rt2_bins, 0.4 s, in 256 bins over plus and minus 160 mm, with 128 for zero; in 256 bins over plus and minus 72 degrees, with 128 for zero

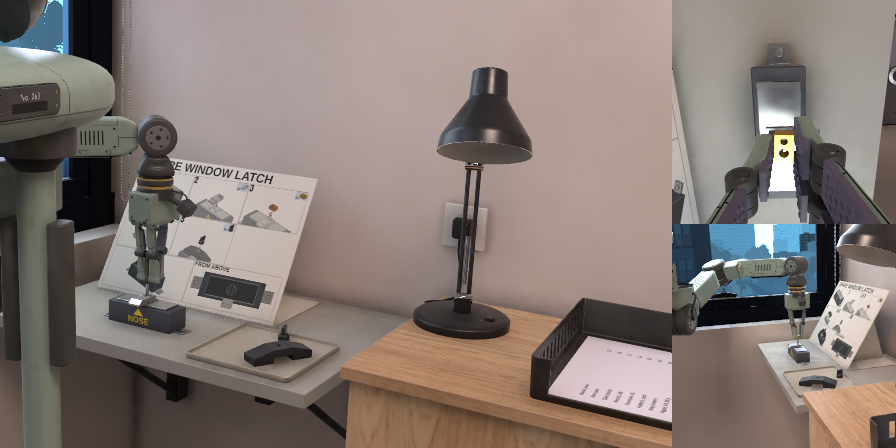R 655 -41 905, 0 0 -100, -96 28 0, 13. Camera -806 -669 1347, 96 20 -21, 21 -98 6

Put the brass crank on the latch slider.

0 133 136 125 127 127 130 254
